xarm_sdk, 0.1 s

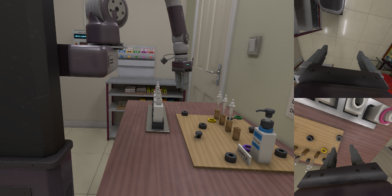R 315 -498 149, 1 -12 -99, 90 42 -5, 42. L 442 245 273, 0 0 -100, 0 100 0, 94. Base. Camera -554 -312 310, 97 -2 -25, -1 -100 4
right.set_servo_cartesian([315.0, -498.5, 148.8, -177.3, 6.3, 115.5])
right.set_gripper_position(379)
left.set_servo_cartesian([442.3, 245.1, 273.0, -180.0, -0.1, 180.0])
left.set_gripper_position(850)
base.move(0.0, 0.0, 0.0)

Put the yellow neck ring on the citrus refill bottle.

right.set_servo_cartesian([279.2, -544.0, 121.5, -176.8, 9.8, 104.5])
left.set_servo_cartesian([442.3, 245.4, 272.9, -180.0, -0.1, 180.0])
base.move(0.0, 0.1, 0.0)
